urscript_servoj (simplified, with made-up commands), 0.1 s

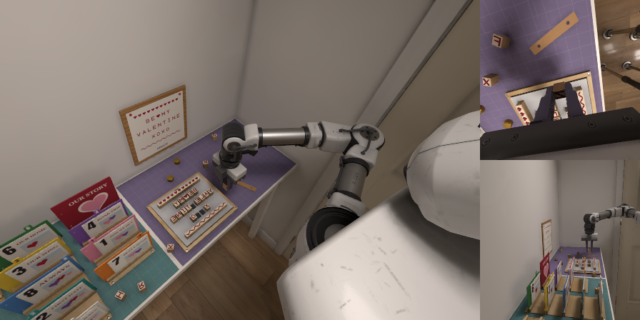R joints 66 98 -92 129 -85 85 -40, 611 -11 79, -1 -1 -100, -97 -22 1, 19. Torso joints 611. Base. Camera 218 287 780, 50 -43 -75, -52 -85 14
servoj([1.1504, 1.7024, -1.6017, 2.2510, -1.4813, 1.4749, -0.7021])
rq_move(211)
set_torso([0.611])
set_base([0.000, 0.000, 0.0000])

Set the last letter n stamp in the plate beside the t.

servoj([0.9708, 1.6997, -1.6164, 2.2372, -1.4948, 1.4588, -0.5624])
rq_move(255)
set_base([0.000, 0.000, -0.0003])
